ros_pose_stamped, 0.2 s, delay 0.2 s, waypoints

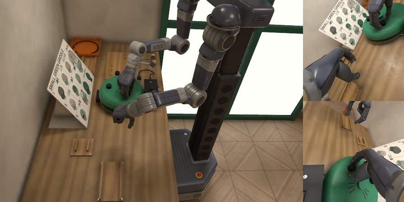R 412 33 122, -1 -1 -100, 61 79 -1, 31, tips 15 24 125, 24 70 126, 6 71 126, -10 41 65, -22 39 59. L 456 279 163, 0 0 -100, -72 70 0, 41, tips 15 -19 125, 24 -74 125, 6 -75 125, -10 -40 66, -21 -39 59. Base. Camera 544 1090 1092, -17 -70 -69, -98 17 8
right_pose: {position: {x: 0.4118, y: 0.0326, z: 0.1219}, orientation: {x: -0.320, y: -0.947, z: 0.004, w: 0.002}}
right_gripper: {position: 0.0311}
right_thumb: {thumb_x: 0.0152, thumb_y: 0.0241, thumb_z: 0.1247}
right_index: {index_x: 0.0241, index_y: 0.0698, index_z: 0.1258}
right_middle: {middle_x: 0.0060, middle_y: 0.0705, middle_z: 0.1259}
right_ring: {ring_x: -0.0098, ring_y: 0.0410, ring_z: 0.0648}
right_little: {little_x: -0.0217, little_y: 0.0389, little_z: 0.0593}
left_pose: {position: {x: 0.4556, y: 0.2789, z: 0.1633}, orientation: {x: -0.390, y: 0.921, z: 0.000, w: 0.002}}
left_gripper: {position: 0.0408}
left_thumb: {thumb_x: 0.0150, thumb_y: -0.0188, thumb_z: 0.1245}
left_index: {index_x: 0.0238, index_y: -0.0744, index_z: 0.1251}
left_middle: {middle_x: 0.0065, middle_y: -0.0748, middle_z: 0.1254}
left_ring: {ring_x: -0.0098, ring_y: -0.0403, ring_z: 0.0660}
left_little: {little_x: -0.0215, little_y: -0.0389, little_z: 0.0594}
base: {forward: 0.0000, left: 0.0000, turn_left: 0.000}

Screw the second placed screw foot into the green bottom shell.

right_pose: {position: {x: 0.4118, y: 0.0326, z: 0.1219}, orientation: {x: 0.091, y: -0.996, z: 0.001, w: 0.001}}
right_gripper: {position: 0.0323}
right_thumb: {thumb_x: 0.0151, thumb_y: 0.0242, thumb_z: 0.1247}
right_index: {index_x: 0.0241, index_y: 0.0699, index_z: 0.1258}
right_middle: {middle_x: 0.0060, middle_y: 0.0713, middle_z: 0.1259}
right_ring: {ring_x: -0.0098, ring_y: 0.0400, ring_z: 0.0658}
right_little: {little_x: -0.0209, little_y: 0.0391, little_z: 0.0584}
left_pose: {position: {x: 0.4555, y: 0.2792, z: 0.1633}, orientation: {x: -0.383, y: 0.924, z: 0.000, w: 0.002}}
left_gripper: {position: 0.0401}
left_thumb: {thumb_x: 0.0151, thumb_y: -0.0192, thumb_z: 0.1241}
left_index: {index_x: 0.0238, index_y: -0.0746, index_z: 0.1252}
left_middle: {middle_x: 0.0064, middle_y: -0.0744, middle_z: 0.1262}
left_ring: {ring_x: -0.0099, ring_y: -0.0404, ring_z: 0.0660}
left_little: {little_x: -0.0212, little_y: -0.0388, little_z: 0.0598}
base: {forward: 0.0001, left: 0.0005, turn_left: 0.000}
